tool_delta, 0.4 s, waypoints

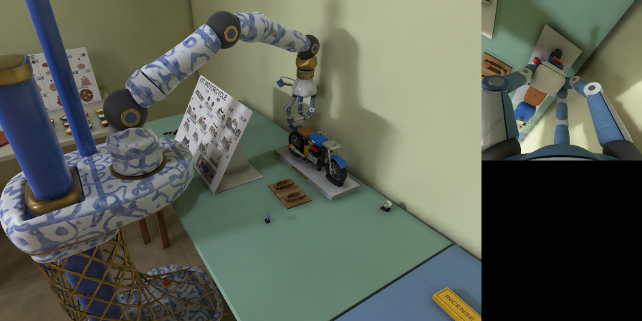R 209 516 1085, -2 100 -2, 86 3 51, 26, tips 0 -50 146, 5 4 145, -5 4 145. Base. Camera 674, -2 54 84, 100 3 0

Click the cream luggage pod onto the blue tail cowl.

R502501516500500500506t500527494i473483477m527484478 B500500500
